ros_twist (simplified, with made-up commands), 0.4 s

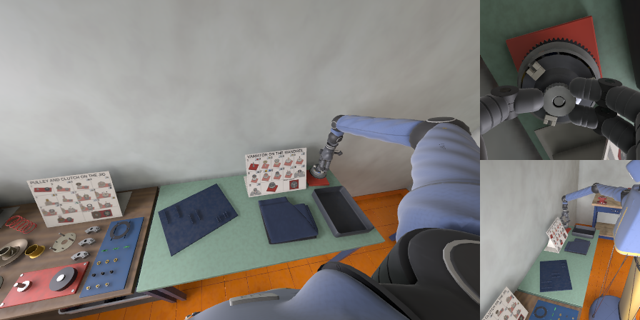R 726 -810 904, -1 0 -100, -84 54 0, 24, tips 0 -27 159, 15 18 160, -15 20 160. Base. Camera 136 -36 1733, 69 -21 -69, -29 -96 -1

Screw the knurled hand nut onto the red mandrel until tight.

twist: {linear: {x: 0.000, y: 0.002, z: 0.000}, angular: {x: -0.02, y: 0.00, z: -1.87}}
gripper: {position: 0.009}
thumb: {thumb_x: 0.000, thumb_y: 0.000, thumb_z: 0.000}
index: {index_x: 0.000, index_y: 0.000, index_z: 0.000}
middle: {middle_x: 0.000, middle_y: 0.000, middle_z: 0.000}
cmd_vel: {linear: {x: 0.000, y: 0.000}, angular: {z: 0.000}}
